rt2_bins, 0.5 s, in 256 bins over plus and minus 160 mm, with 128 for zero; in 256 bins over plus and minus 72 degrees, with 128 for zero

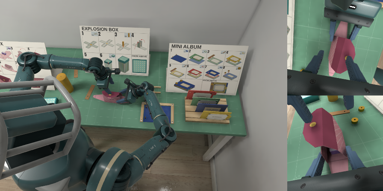R 484 42 32, -23 76 -61, 96 30 0, 53. L 478 86 117, 12 -13 -98, -95 -29 -7, 56. Base. Camera -4 -377 1056, 46 24 -85, 43 -90 -3

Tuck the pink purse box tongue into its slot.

0 128 128 128 128 128 128 133 128 129 125 128 130 128 125 128 128 128
